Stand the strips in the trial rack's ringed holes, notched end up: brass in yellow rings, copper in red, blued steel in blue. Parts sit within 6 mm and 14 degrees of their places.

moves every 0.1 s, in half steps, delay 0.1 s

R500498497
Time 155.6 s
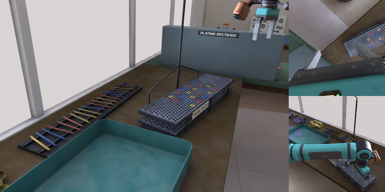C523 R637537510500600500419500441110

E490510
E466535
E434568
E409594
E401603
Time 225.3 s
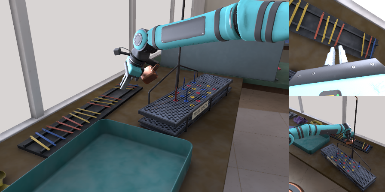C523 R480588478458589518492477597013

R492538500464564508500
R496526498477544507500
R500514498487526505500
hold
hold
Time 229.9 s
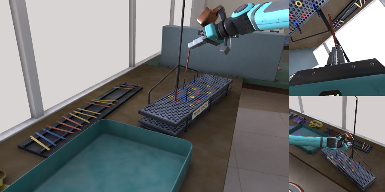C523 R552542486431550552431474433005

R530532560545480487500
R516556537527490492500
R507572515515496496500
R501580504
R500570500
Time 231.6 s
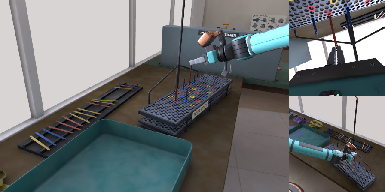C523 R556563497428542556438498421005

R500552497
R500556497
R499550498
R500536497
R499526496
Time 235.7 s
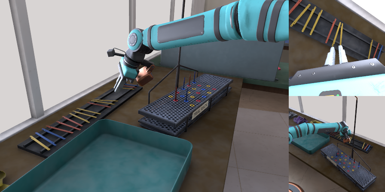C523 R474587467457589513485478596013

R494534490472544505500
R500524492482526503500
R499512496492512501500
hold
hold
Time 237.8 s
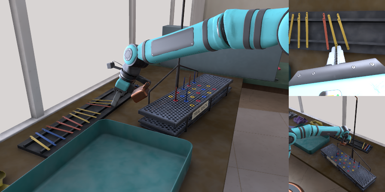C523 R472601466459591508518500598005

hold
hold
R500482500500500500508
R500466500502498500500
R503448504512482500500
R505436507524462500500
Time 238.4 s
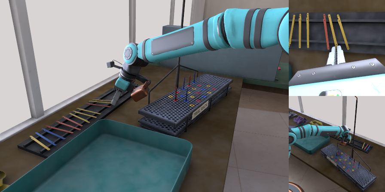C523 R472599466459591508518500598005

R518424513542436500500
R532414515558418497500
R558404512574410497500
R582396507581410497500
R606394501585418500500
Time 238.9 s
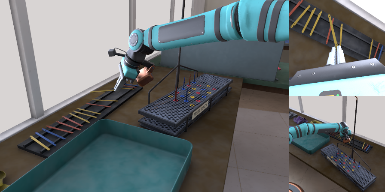C523 R476584468455588516474469592005

R622394497586426500500
R633400494582438499500
R636406493578446498500
R637414498573452495500
R637418503568456494500
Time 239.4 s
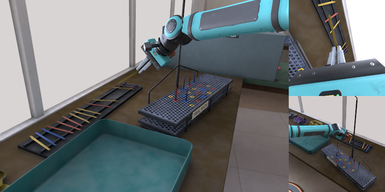C523 R501562468440571537438430535005

R636424511565458492500
R635430519565458489500
R630440531566458483500
R627448541570458476500
R623458548575456469500
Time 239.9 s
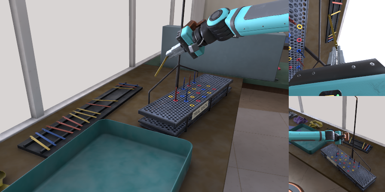C523 R529547471431555547431431479005

R616470554578456464500
R611480557581458461500
R597498555575464462500
R580514546565472465500
R554536531545482474500
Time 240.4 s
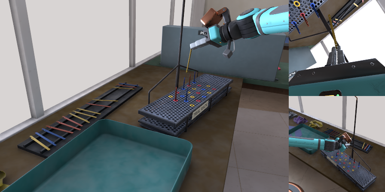C523 R553542482428545552433474430005

R530558516528490484500
R514574507
R506582501505498496500
R502568499
R500548497
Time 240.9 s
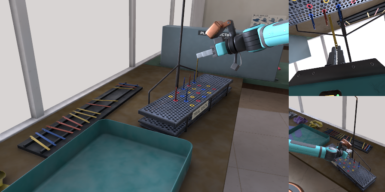C523 R561554487428542556438498421005

R500524497
hold
hold
hold
R498502497
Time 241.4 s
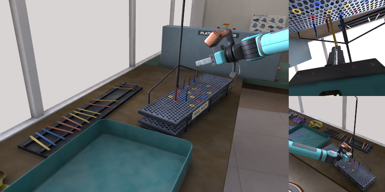C523 R561561487428542555438498421005

R495508497
R495516497
R498522497
R499538496
R500554497
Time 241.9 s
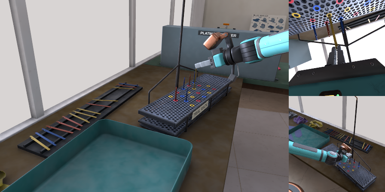C523 R560564487428542555438498421005

R500560497
R500554497
R500542497
R500528497
R500516497
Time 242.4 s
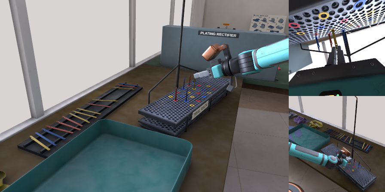C523 R560575487428542555438498421005

hold
hold
hold
hold
R500498497500500500510
R500498497500500500508
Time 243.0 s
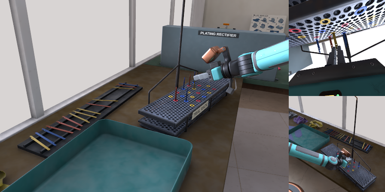C523 R560577487428542555438498421005

hold
hold
hold
hold
hold
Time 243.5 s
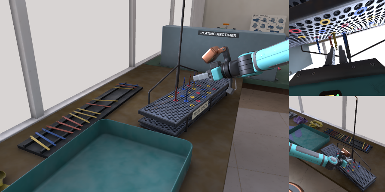C523 R560577487428542555438498421013

R499482498
R498466497
R484448490504494499500
R463436478506486498500
R427428465508476494500
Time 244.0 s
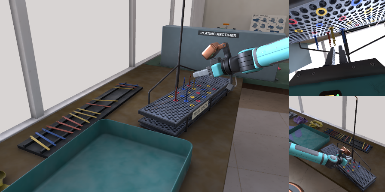C523 R559572486428542554440499420013

R397428452510468490500
R373438446511464485500
R359452443510462482500
R351474452507464476500
R346496460502466468500
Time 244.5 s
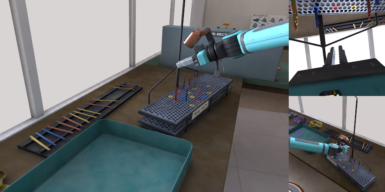C523 R535559477421546540460510409013

R347518470497468462500
R349538479493472456500
R354554486490476451500
R358564492487480446500
R364570499485484442500
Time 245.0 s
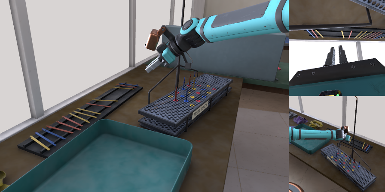C523 R504566472432570522484515402013

R367574503483488440500
R372580506483492437500
R378582510483498437500
R390580510482502439500
R404574510485504443500
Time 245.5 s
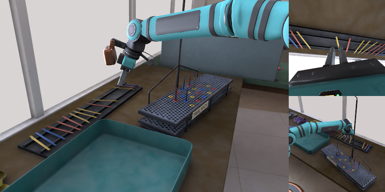C523 R476582473469595507495506400013

R426564507488506453500
R446552507492506464500
R466538504495504476500
R482524503497502486500
R492512501
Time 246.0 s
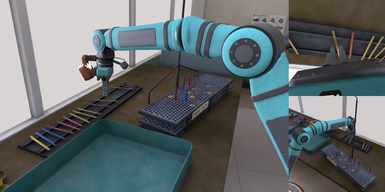C523 R462595475498600501493501400013

hold
hold
hold
R502514500
R502526500
R502534500
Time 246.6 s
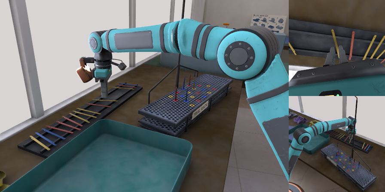C523 R461596475500600500493500400013

R502530500
hold
hold
R502500498
hold
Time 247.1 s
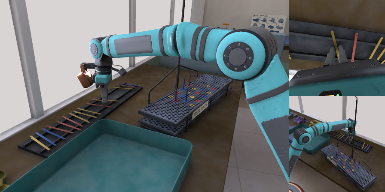C523 R462602475500600500493500400013

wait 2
R502498500500500500497
R502498500500500500496
hold
R502496500500500500497
hold
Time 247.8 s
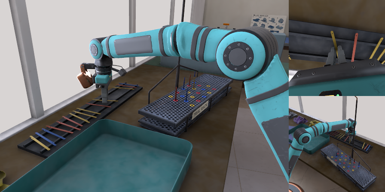C523 R462602475500600500493500400008

hold
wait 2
R502488498500506500500
R502480498500514500500
R502476498500540500500
R502482500500568500500
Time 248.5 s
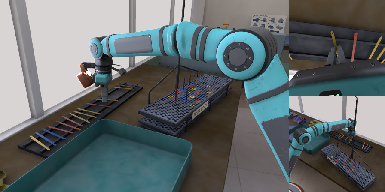C523 R462601475500600500490500401007

R502488500500598500500
R502494499500618500500
R502496499501628502500
R502496499501632502500
R503496497500632500500
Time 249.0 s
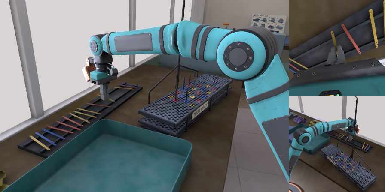C523 R462599475500600500429500429007

R504496498500632500500
R503496499500632500500
R502496498500632500500
R502496498500632500500
R502498500500632500500
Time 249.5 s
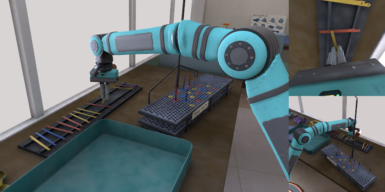C523 R462599475500600500402500518007

R502498499500632500500
R502498499500632500500
R503498497499628499500
R503498500498618499500
R503504499500598500500
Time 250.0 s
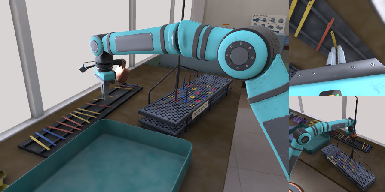C523 R462599475500600500458500591007

R502508499500574500500
R502512498500544500500
R502514498500522500500
R502512500
hold
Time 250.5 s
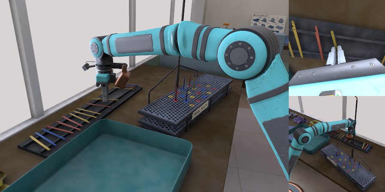C523 R462601475500600500507500600007

hold
hold
R502496500500500500507
hold
hold
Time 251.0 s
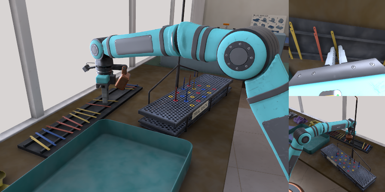C523 R462602475500600500508500600014

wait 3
R502482498
R502468498500500504500
R512458497501502514500
R524460496502502528500
R540470497504500546500
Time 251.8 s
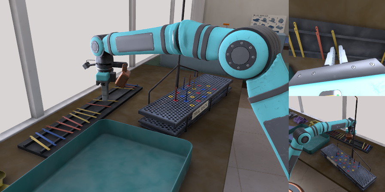C523 R462599474498600500509500600014

R550480495505500560500
R552488495506500562500
R548492494507502556500
R536496495506502542500
R524498498502500528500
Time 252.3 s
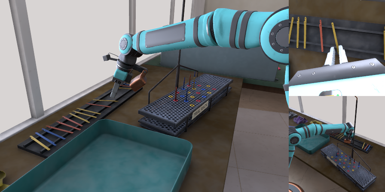C523 R471595474461592503509500600014

R512498499501500514500
R506498499
hold
hold
hold
